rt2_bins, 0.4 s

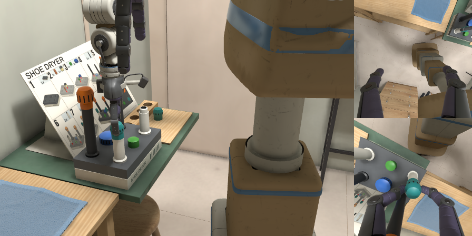R 383 -141 172, 0 0 -100, -13 99 0, 28, tips 0 -22 144, 0 22 145. L 265 224 502, 0 0 -100, 0 -100 0, 126, tips 0 75 146, 0 -74 147. Base. Camera 169 769 666, 5 -89 -45, -100 -6 -1

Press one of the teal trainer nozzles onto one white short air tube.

0 129 128 128 128 128 128 230 128 128 127 128 128 129 128 128 128 128 128 128 0 128 128 128 128 128 128 128 128 128
